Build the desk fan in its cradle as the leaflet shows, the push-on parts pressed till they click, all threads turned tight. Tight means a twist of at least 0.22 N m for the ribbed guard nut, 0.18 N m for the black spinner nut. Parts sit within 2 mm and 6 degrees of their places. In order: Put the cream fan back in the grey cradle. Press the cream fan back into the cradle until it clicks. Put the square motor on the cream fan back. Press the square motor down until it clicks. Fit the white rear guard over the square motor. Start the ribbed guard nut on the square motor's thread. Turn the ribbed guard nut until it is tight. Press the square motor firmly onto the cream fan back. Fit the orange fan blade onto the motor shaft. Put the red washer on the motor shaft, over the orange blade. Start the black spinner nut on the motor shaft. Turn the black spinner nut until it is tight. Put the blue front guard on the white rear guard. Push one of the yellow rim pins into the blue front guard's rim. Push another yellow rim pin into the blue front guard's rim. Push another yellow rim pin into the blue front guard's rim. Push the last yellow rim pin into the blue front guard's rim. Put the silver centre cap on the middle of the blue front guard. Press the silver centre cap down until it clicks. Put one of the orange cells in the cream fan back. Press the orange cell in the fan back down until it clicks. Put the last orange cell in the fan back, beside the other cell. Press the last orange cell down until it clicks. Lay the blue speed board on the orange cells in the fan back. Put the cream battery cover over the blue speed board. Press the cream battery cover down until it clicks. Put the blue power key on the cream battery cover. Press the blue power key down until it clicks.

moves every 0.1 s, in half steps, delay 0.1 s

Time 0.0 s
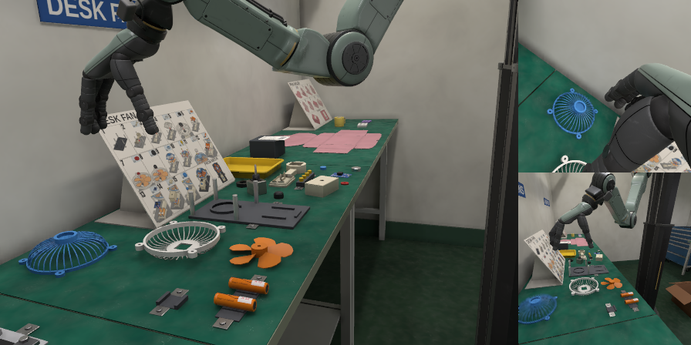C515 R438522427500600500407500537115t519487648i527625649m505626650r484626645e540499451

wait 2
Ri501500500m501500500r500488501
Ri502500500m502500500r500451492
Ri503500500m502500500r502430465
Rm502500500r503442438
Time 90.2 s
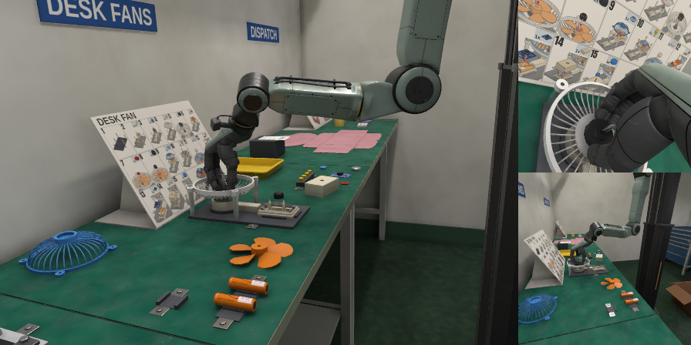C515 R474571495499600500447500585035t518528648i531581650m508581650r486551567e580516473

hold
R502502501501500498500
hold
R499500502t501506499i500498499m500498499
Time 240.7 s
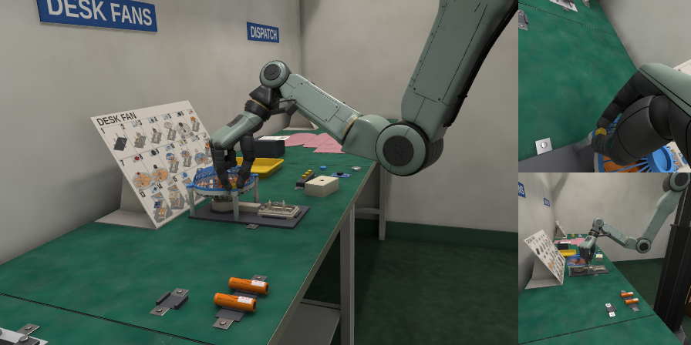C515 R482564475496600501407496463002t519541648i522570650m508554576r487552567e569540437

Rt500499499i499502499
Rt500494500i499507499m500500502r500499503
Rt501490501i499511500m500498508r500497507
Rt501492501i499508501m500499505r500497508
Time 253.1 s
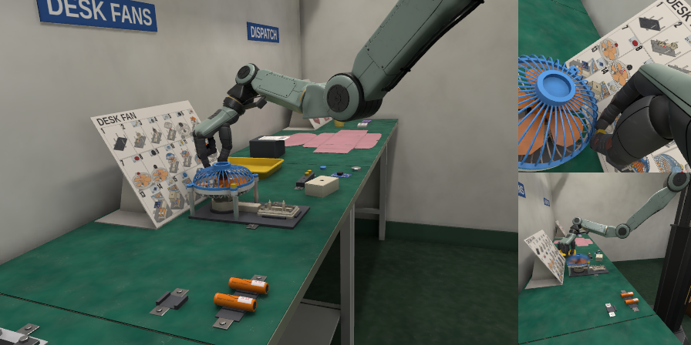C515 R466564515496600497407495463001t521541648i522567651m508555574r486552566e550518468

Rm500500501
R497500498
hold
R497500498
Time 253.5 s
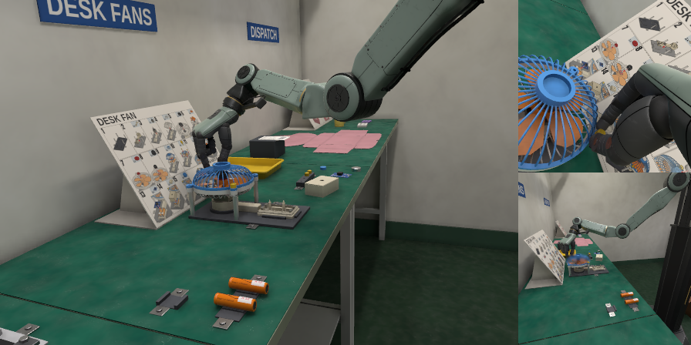C515 R466564515496600497407495463001t522541648i522567650m508555575r486552566e549518468

hold
hold
Rt502516495r500500501
R500504500
R500506500
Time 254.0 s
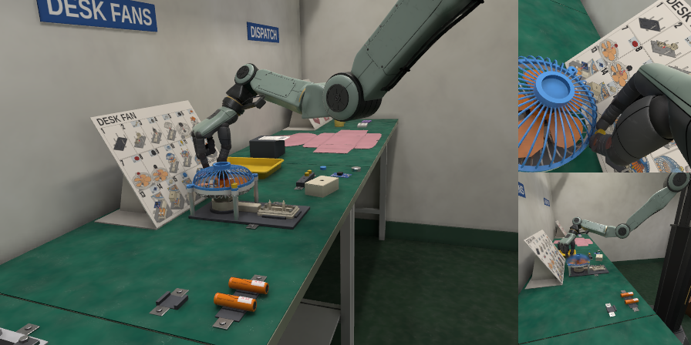C515 R465564515496600497407495463001t522541648i522567650m508555575r486552567e549518468

R498508499
R498510499t503520494i504480492
Rt503523492i505476490
Rt503527490i505473488
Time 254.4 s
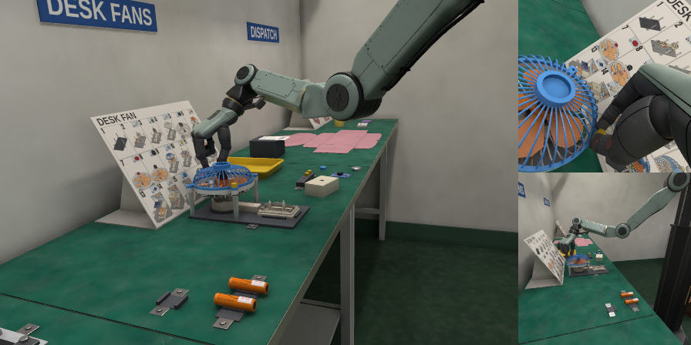C515 R465565515496600497407495463001t521541648i522567650m508555575r486552567e549518468

R500504500t504530487i506470485
R500500500t504534485i507467483
Rt504535484i507465481
hold
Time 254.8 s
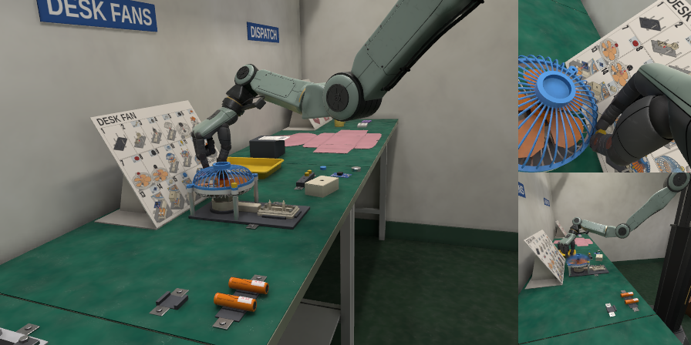C515 R465564515496600497407495463000t521542648i522566650m508555575r486552567e549518468

hold
R500500500t502518494i503482493
Rt500499500i499500500
Ri499500500
Rt500499500i499500500
Ri500500499
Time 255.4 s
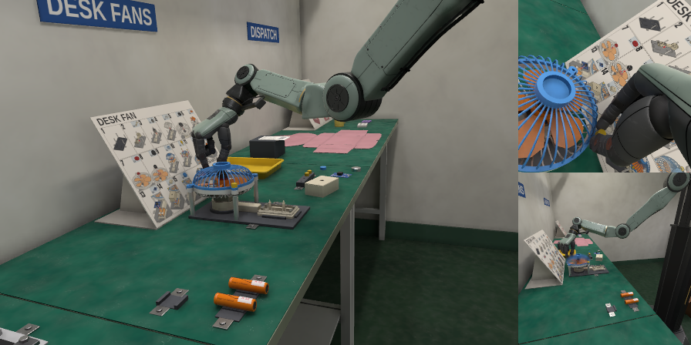C515 R465564515496600497407495463003t521539648i521569651m508555575r486552567e549518468

Rt500500499i500501499
Rt501496499i500505499m500500501r500500501
Rt500491500i499511499m500501504r500498505
Rt499489501i499512500m500499506r501497508
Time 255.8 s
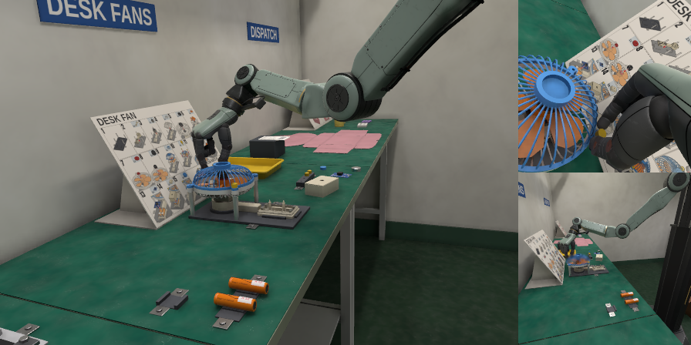C515 R465565515496600497407495463010t521535648i521574649m508555577r486551569e549518468

Rt499495501i499507501m500498509r501497508
Rt499500501m500499505r500499506
Rt499503500r500499504
Rm500500503r500500503
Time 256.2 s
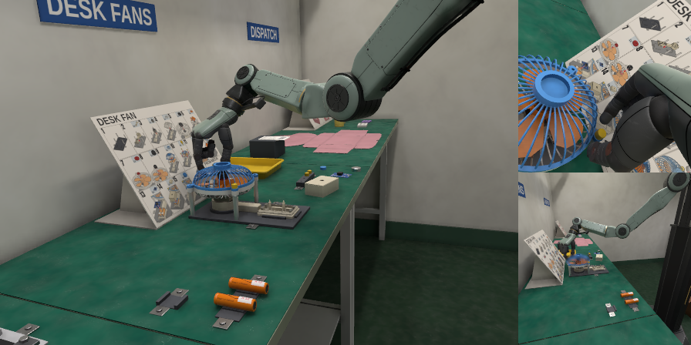C515 R465564515496600497407495463017t519531649i521581650m508553584r486548578e549518468

Rt500501500m500500503
hold
R500498500m500500502
R500490500
R500478500
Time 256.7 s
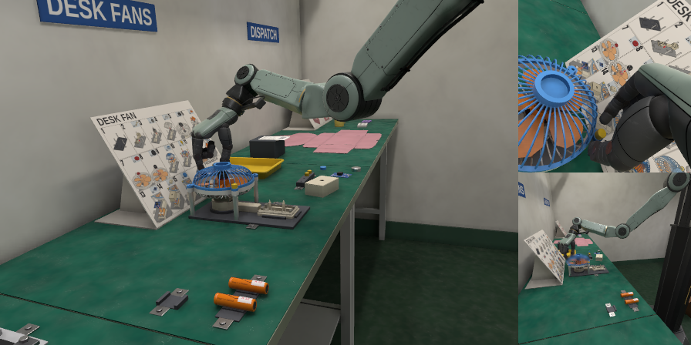C515 R465564515496600497407495463016t519532649i521581650m508553588r487549580e549518468

R500472500m500499501
R500472500
R500480500
R500490500
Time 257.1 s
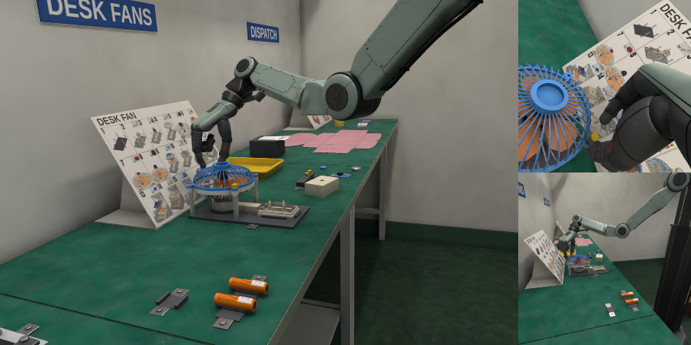C515 R465558515496600497407495463016t519532649i521581650m508552589r487549580e549517468

hold
hold
R514482508500504500500t500501500i500499500
R531468519500510500500
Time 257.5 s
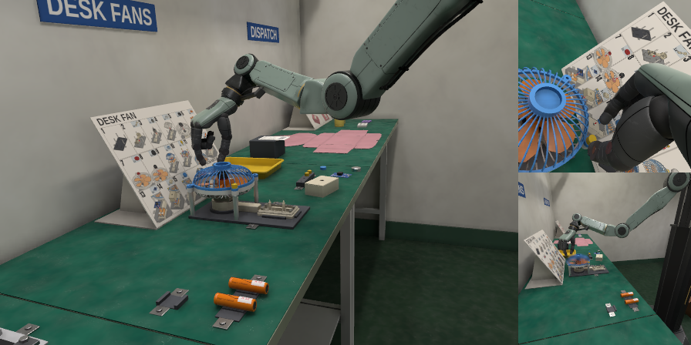C515 R466556516496600497407495464015t519532649i521581650m508552589r487549580e549517469

R555480533500518500500
R574500547501524498500
R583508553499526497500
R583510553499526497500
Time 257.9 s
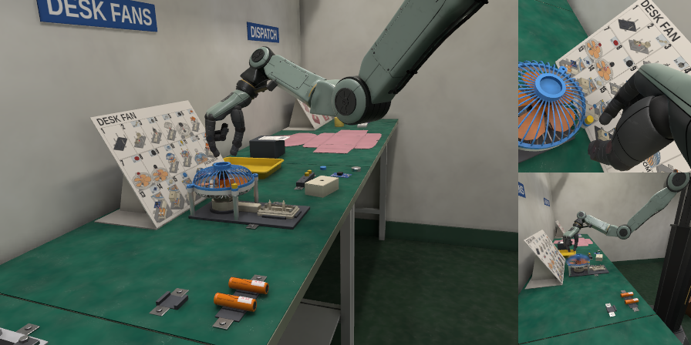C515 R481554525496600498402495480014t520533649i521580650m508552589r487549580e558522469

R584510551502526497500
R584510551502526497500
R583508553499526497500
R583510553499526497500
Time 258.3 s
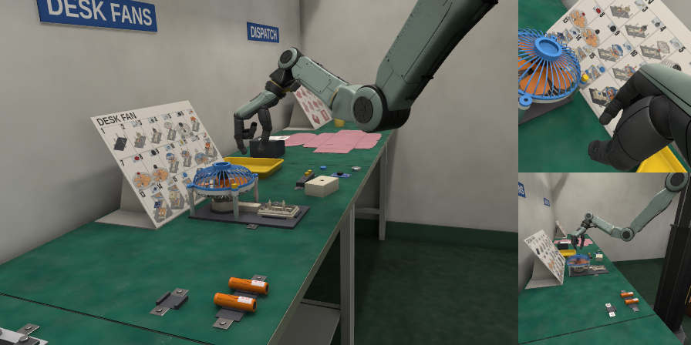C515 R497556535497600499400497497014t520533649i521580650m508552589r487549580e568526469

R583510553502526497500
R583508553502526497500
R583508553499526497500
R581510552499526497500
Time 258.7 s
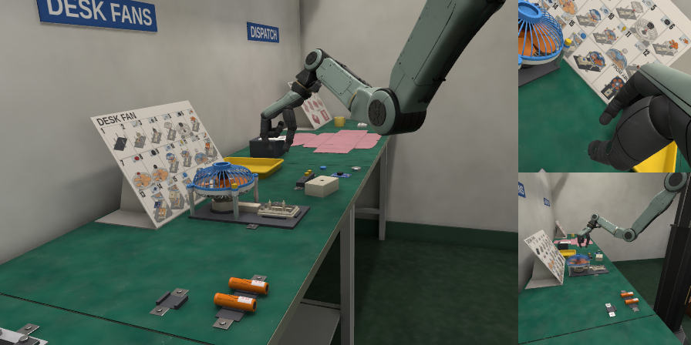C515 R516558547498600500402498517014t520533649i521580650m508552589r487549580e576527470

R579514551502526497500
R572520546502524497500
R548530529501516498500
R522536514501508498500
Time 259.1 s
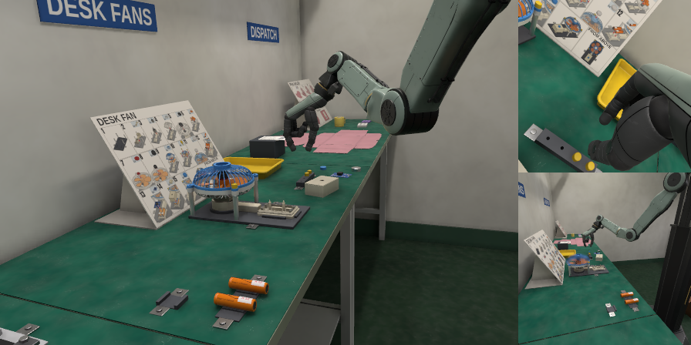C515 R533563558499600500407499536014t520533649i521580650m508552589r487549580e582528471

R507526504
hold
hold
hold
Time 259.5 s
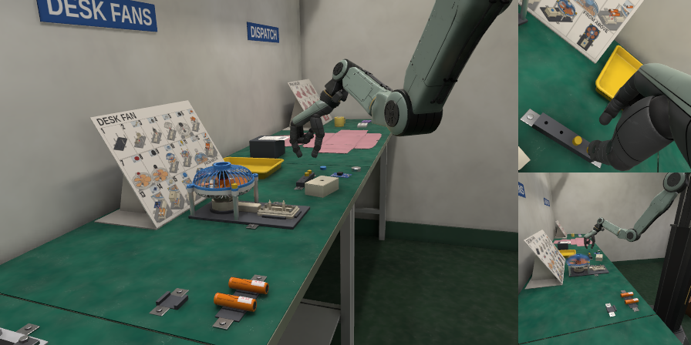C515 R534566558500600500407500537014t520533649i521580650m508552589r487549580e583528470

R497524493
R496548488
R496558488
R497552493
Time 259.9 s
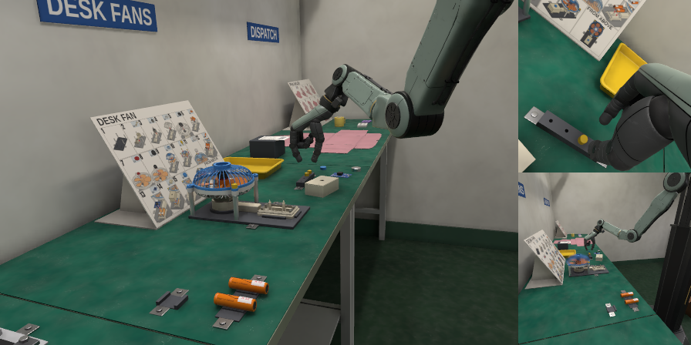C515 R533573557500600500407500537014t520533649i521580650m508552589r487549580e583530468

R499542495
R499530497
R500514500
hold
